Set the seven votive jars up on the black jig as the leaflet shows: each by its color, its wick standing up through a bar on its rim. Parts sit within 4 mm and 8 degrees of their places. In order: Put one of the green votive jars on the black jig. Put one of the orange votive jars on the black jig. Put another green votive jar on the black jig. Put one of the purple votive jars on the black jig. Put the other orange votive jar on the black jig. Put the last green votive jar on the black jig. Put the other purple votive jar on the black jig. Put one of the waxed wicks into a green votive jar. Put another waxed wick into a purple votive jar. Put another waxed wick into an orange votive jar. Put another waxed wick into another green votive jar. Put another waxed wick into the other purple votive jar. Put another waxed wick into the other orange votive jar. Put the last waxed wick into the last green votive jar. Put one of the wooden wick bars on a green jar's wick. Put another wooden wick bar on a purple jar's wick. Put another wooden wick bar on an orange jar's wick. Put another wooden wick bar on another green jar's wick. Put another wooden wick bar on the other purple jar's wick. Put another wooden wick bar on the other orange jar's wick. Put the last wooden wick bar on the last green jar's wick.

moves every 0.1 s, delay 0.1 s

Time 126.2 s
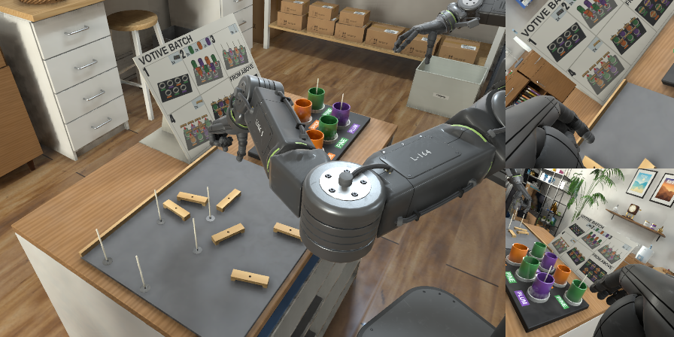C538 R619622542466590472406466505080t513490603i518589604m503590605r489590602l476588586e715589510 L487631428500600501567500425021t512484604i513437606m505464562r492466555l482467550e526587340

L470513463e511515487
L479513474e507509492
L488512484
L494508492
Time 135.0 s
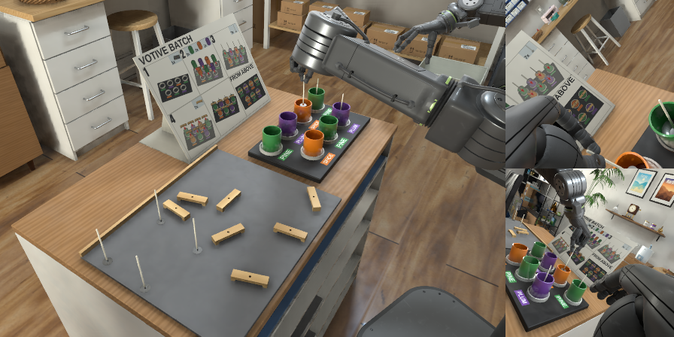C538 R619622542466590472406466505080t513490603i518589604m503590605r489590602l476588586e715589510 L537632519500600500567500426000t513467604i514454605m505464561r492466554l482467549e532571429

L500525499e502511505
L500519499
L500513498
L500508498
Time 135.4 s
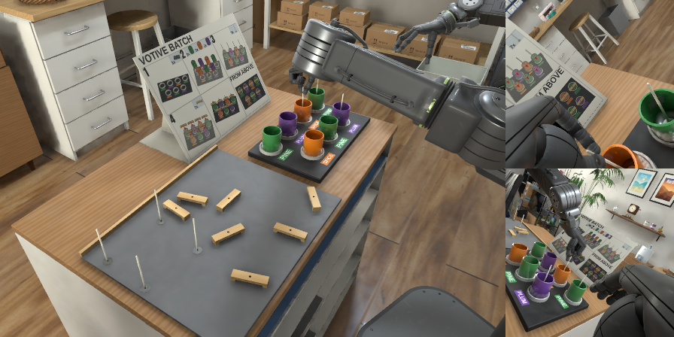C538 R619622542466590472406466505080t513490603i518589604m503590605r489590602l476588586e715589510 L537640519500600500567500426000t513467604i514454605m505464561r492466554l482467549e532574431

L500504498
hold
hold
hold
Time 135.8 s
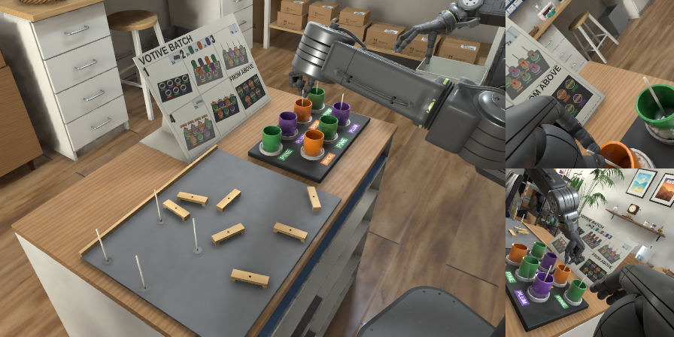C538 R619622542466590472406466505080t513490603i518589604m503590605r489590602l476588586e715589510 L537642519500600500567500426000t513467604i514454605m505464561r492466554l482467549e532576431

Lt501499500
Lt500499500i500501500
Lt500501500i500499500
Lt500501500i500498500
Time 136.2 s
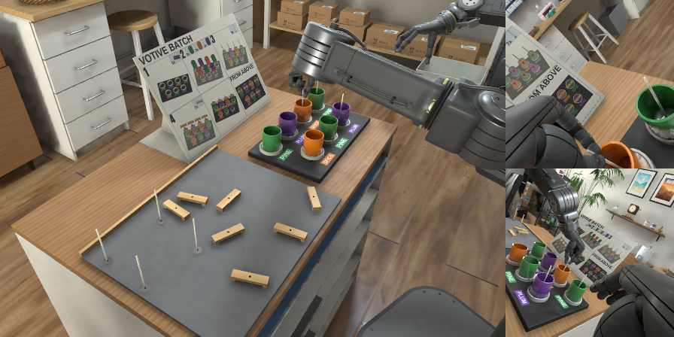C538 R619622542466590472406466505080t513490603i518589604m503590605r489590602l476588586e715589510 L537642519500600500567500426000t513468604i514454606m505464561r492466554l482467549e532576431

Lt500502500i500498500
Lt500503500i500497500
Lt500508500i499492500m500500501r500500501
Lt500513500i499487500l500500501
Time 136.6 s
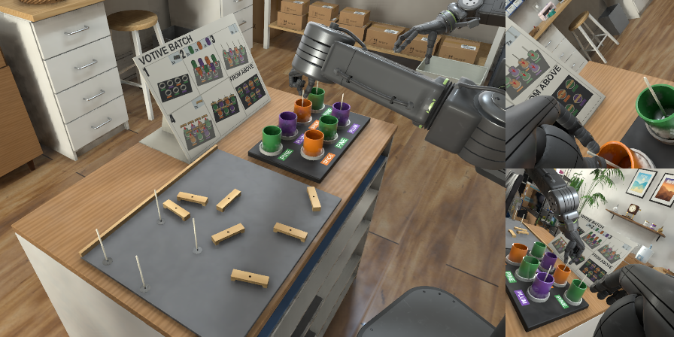C538 R619622542466590472406466505080t513490603i518589604m503590605r489590602l476588586e715589510 L537642519500600500567500426000t513470604i514451605m505464561r492466554l482467549e532576431

Lt500512500i499488500
hold
hold
hold
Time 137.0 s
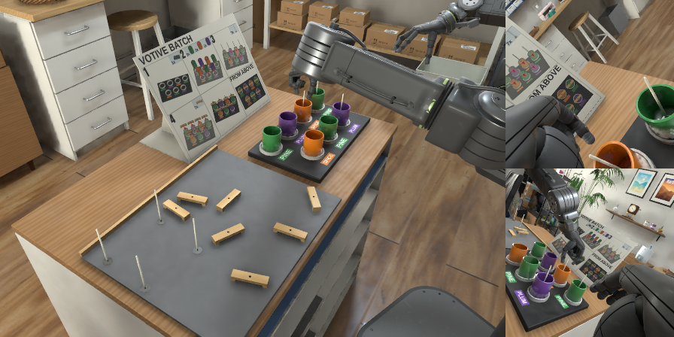C538 R619622542466590472406466505080t513490603i518589604m503590605r489590602l476588586e715589510 L537642519500600500567500426019t513483604i513438605m505464562r492466555l482467550e532576431

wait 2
L500498499
L500494499
L500489499
L499480498
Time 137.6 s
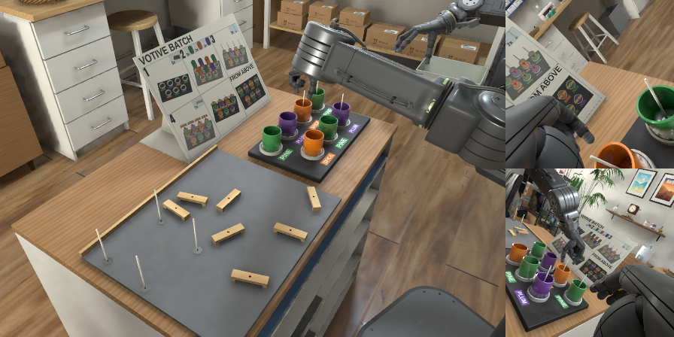C538 R619622542466590471406466505080t513490603i518589604m503590605r489590602l476588586e715589510 L537641519500600500567500426020t512484604i513438605m505464562r492466555l482467550e532575431

L498473496
L492473489
L485478479
L474485466e480489466
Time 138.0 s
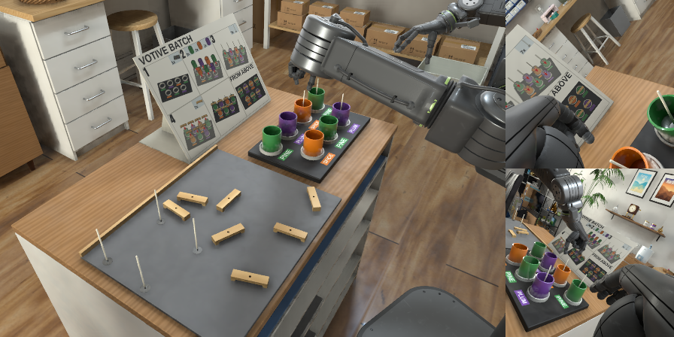C538 R619622542466590471406466505080t513490603i518589604m503590605r489590602l476588586e715589510 L535633518500600500567500426020t513484604i513438605m505464562r492466555l482467550e531572429

L465489456e476491456
L459492449e475493449
L457494446e476498445
L457496445e479501444
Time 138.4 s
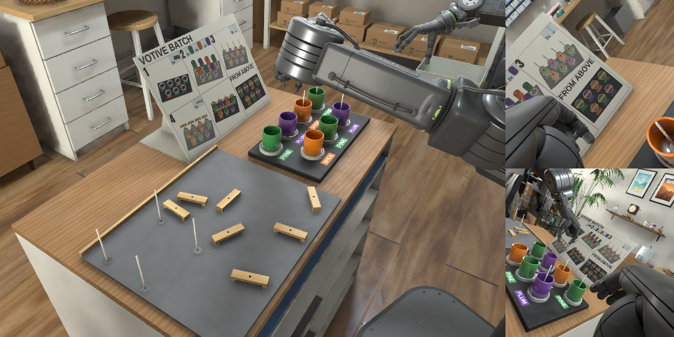C538 R619622542466590471406466505080t513490603i518589604m503590605r489590602l476588586e715589510 L524629504500600501567501426020t513484604i513438605m505464562r492466555l482467550e523569415

L456497445e483503443
L456499445e487504443
L456500445
L457499445
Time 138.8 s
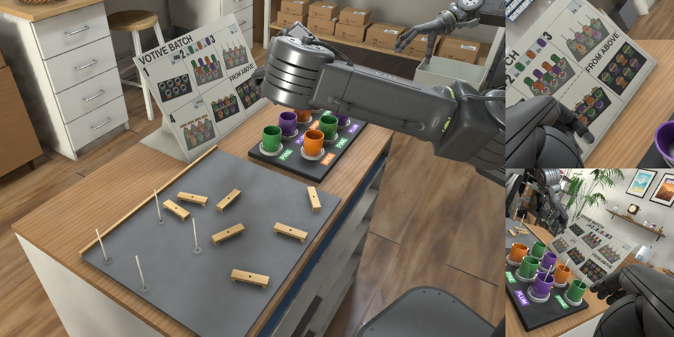C538 R619622542466590471406466505080t513490603i518589604m503590605r489590602l476588586e715589510 L509628486500600501567501426020t513484604i513438605m505464562r492466555l482467550e517569396

L457500445
L457500445500500500500
L457500446
L457501446e505511456
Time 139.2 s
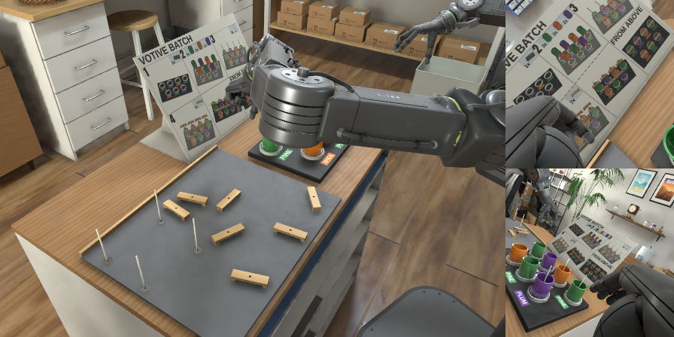C538 R619622542466590472406466505080t513490603i518589604m503590605r489590602l476588586e715589510 L494629468500600501567501425020t513484604i513438605m505464562r492466555l482467550e515573377

L457501446
L457502446
L457502446
L457503445
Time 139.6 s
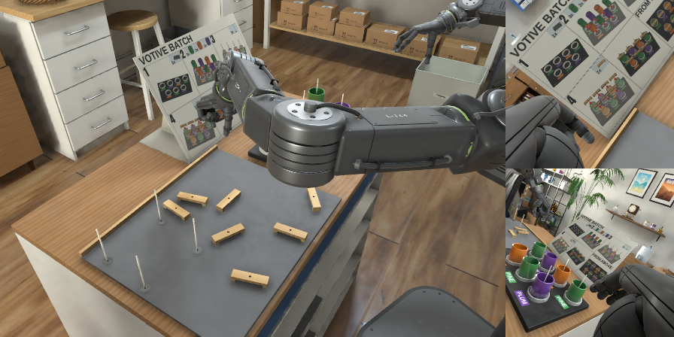C538 R619622542466590472406466505080t513490603i518589604m503590605r489590602l476588586e715589510 L479629450500600501567501425020t513484604i513438605m505464562r492466555l482467550e517577362

L457503445
L457504446
L458505447
L459507449
